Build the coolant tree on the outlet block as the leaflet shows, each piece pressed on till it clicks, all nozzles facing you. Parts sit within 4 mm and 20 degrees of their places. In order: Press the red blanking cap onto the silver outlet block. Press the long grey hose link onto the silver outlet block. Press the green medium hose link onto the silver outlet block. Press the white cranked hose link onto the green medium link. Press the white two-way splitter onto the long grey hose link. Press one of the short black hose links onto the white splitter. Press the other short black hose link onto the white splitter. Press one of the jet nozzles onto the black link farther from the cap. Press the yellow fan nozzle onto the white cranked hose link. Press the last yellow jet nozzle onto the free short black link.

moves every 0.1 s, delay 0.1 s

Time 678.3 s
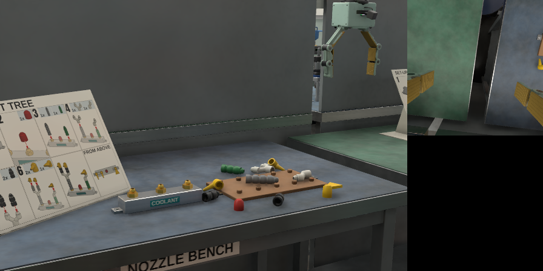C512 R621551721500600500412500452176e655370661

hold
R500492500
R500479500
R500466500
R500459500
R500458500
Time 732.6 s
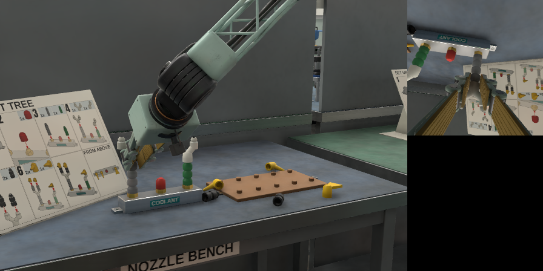C512 R459586573462562569413500451024e581462544

hold
R501497499501500500513
hold
hold
hold
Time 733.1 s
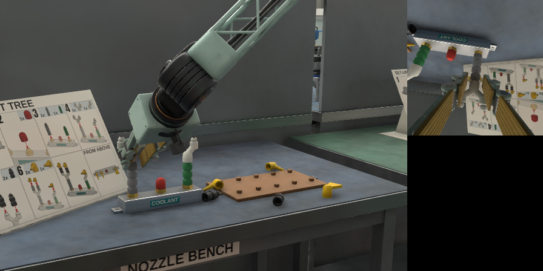C512 R460585572462561569413501451037e581461544

R501499499
R503495495
R507490489499500500500
R513484482498501500500
R522484485493502499500
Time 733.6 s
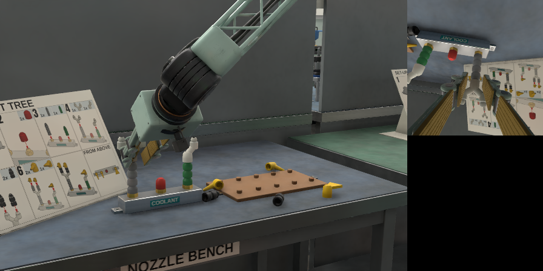C512 R462582570462562569413500451037e582459543

R533491495486504498500
R541498509478506497500
R546503516473508495500
R548505521470508494500
R548508524468508493500
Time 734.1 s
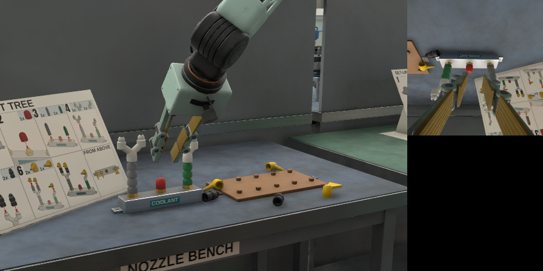C512 R481580570467580550409488460037e589434550

R543507524470508494500
R534506520474507494500
R528507517478506494500
R524506515481505495500
R521505514483504496500
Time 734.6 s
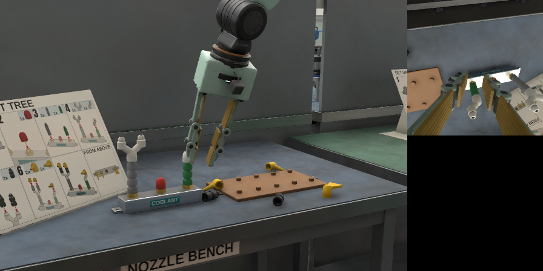C512 R500584580476596515405479477037e596413575

R519505512484504496500
R518505512485503497500
R517506512486503497500
R517505511486503497500
R517505511485503497500
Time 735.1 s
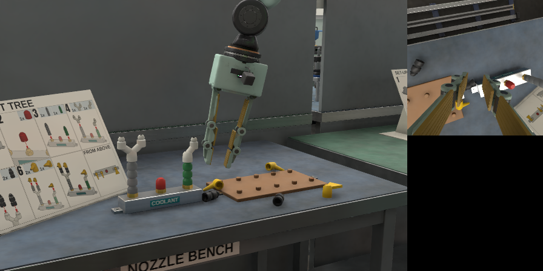C512 R510586586479598493403479489037e597409592

R517505512485503498500
R519506513484503498500
R522508514482504498500
R525509516480504497500
R530510519477505497500
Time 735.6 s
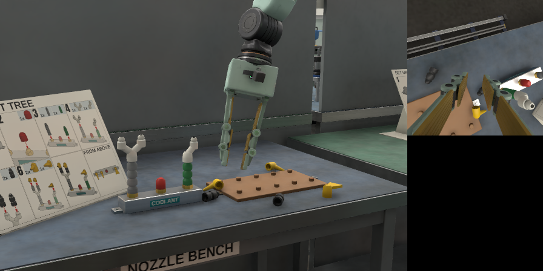C512 R521590592481593469402480501037e597410609

R536513522472506497500
R540516525469507497500
R542518525468507497500
R541519521470507497500
R537519517472506498500
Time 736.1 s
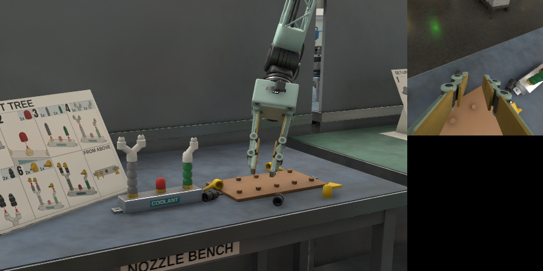C512 R541597603480571433402491520037e596424642

R527519507478505498500
R517519497484503498500
R509513492490501499500
hold
R501501500
